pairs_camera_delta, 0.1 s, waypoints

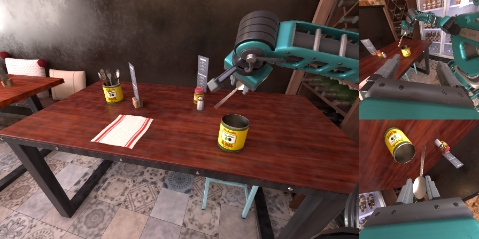R 182 -103 473, 25 18 95, -67 -68 30, 33. L -268 25 172, 92 -2 39, 28 75 -60, 94. Camera 1213, 0 -85 -53

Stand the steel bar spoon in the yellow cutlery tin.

R: position x=+62 y=+0 z=-1 rotation rx=-4.9 ry=-3.3 rz=-17.4 grip=-33 | L: position x=+0 y=+0 z=+0
